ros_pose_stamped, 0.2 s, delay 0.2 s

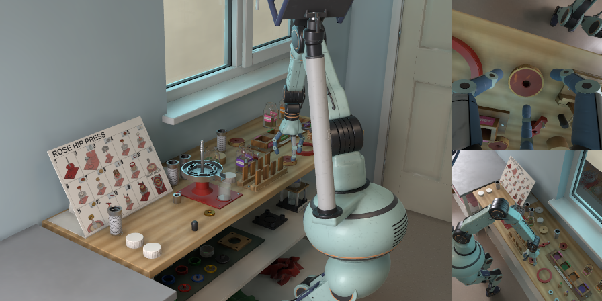R 329 -314 44, 0 0 -100, 27 96 0, 88, tips 0 -52 147, 45 26 146, -45 26 147. Base. Camera -837 1727 1041, 54 -74 -39, -81 -59 1
pose: {position: {x: 0.3288, y: -0.3139, z: 0.0439}, orientation: {x: -0.135, y: -0.991, z: -0.001, w: 0.002}}
gripper: {position: 0.0882}
thumb: {thumb_x: 0.0000, thumb_y: -0.0523, thumb_z: 0.1468}
index: {index_x: 0.0452, index_y: 0.0262, index_z: 0.1464}
middle: {middle_x: -0.0447, middle_y: 0.0258, middle_z: 0.1468}
base: {forward: 0.0000, left: 0.0000, turn_left: 0.000}

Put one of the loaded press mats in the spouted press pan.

pose: {position: {x: 0.3309, y: -0.3137, z: 0.0391}, orientation: {x: -0.135, y: -0.991, z: 0.000, w: 0.001}}
gripper: {position: 0.0885}
thumb: {thumb_x: 0.0000, thumb_y: -0.0526, thumb_z: 0.1468}
index: {index_x: 0.0455, index_y: 0.0264, index_z: 0.1463}
middle: {middle_x: -0.0450, middle_y: 0.0259, middle_z: 0.1468}
base: {forward: 0.0000, left: -0.0002, turn_left: 0.000}
